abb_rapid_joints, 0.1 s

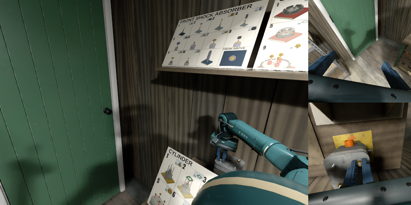R joints -50 66 63 74 -107 96 -127, 202 -713 235, 0 0 -100, 100 2 0, 12. L joints 29 61 13 131 -92 83 -21, 418 266 498, 68 -51 -53, -73 -55 -41, 110. Torso joints 480. Base. Head -50 17. Camera 89 -70 694, 62 -73 -29, -76 -64 0
T_ROB_R: MoveAbsJ [-50.2,66.3,63.0,74.5,-107.3,95.6,-127.4], vmax, fine, tool0;
T_ROB_R: g_MoveTo 12.0;
T_ROB_L: MoveAbsJ [29.0,60.8,13.3,130.9,-91.9,82.8,-20.8], vmax, fine, tool0;
T_ROB_L: g_MoveTo 110.0;
Set_torso [479.8];
Set_base [0.0,0.0,0.0];
Set_head [-49.9,16.9];

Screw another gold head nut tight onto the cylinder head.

T_ROB_R: MoveAbsJ [-49.7,66.1,62.6,74.3,-107.7,95.6,-122.1], vmax, fine, tool0;
T_ROB_R: g_MoveTo 0.1;
T_ROB_L: MoveAbsJ [29.3,60.9,13.0,130.9,-92.0,82.7,-20.6], vmax, fine, tool0;
